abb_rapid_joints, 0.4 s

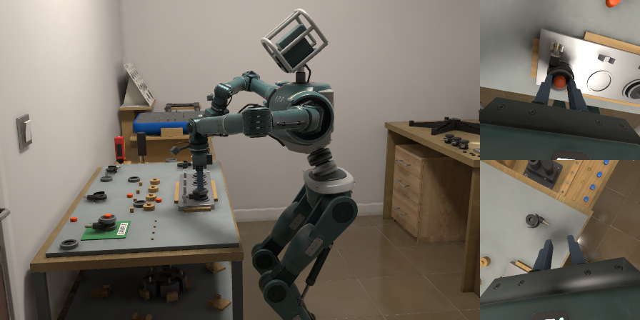R joints 124 69 -116 136 -100 96 114, 365 -317 174, 26 -32 -91, -76 -64 0, 30. L joints 100 51 -106 111 -87 80 59, 428 213 88, -1 0 -100, 0 -100 0, 31. Torso joints 340. Base. Camera 448 1873 585, -9 -97 -24, -99 10 -2
T_ROB_R: MoveAbsJ [124.3,68.7,-116.2,136.1,-99.7,95.9,113.6], vmax, fine, tool0;
T_ROB_R: g_MoveTo 29.5;
T_ROB_L: MoveAbsJ [99.9,50.7,-105.9,110.8,-86.7,80.2,58.7], vmax, fine, tool0;
T_ROB_L: g_MoveTo 30.8;
Set_torso [340.3];
Set_base [0.0,0.0,0.0];

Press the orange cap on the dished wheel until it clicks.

T_ROB_R: MoveAbsJ [124.4,68.7,-116.1,136.0,-99.5,96.0,113.5], vmax, fine, tool0;
T_ROB_L: MoveAbsJ [102.1,50.1,-106.7,110.6,-84.9,80.5,58.8], vmax, fine, tool0;
Set_torso [339.3];
